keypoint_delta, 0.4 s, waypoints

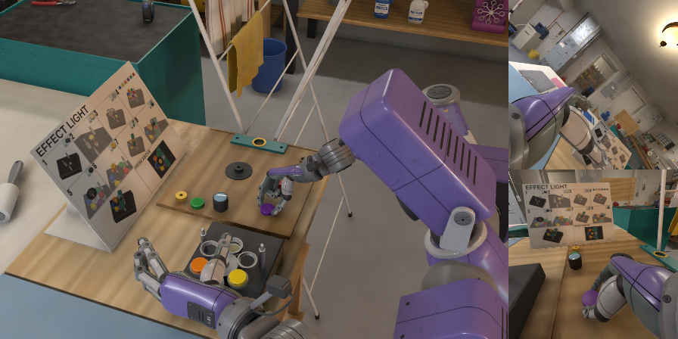R 29 963 1008, -40 82 -41, -71 0 70, 18, tips 15 23 124, 15 69 126, 6 43 74, -10 40 67. L -101 582 533, -16 8 98, 99 4 15, 96, tips 15 12 123, 21 -106 124, 4 -106 125, -13 -107 122. Base. Camera 986, 0 64 77, 100 1 0

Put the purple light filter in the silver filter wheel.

R500500500488500512512500488t501520495i503482494m501500496r500500495 L500500500 B500500500
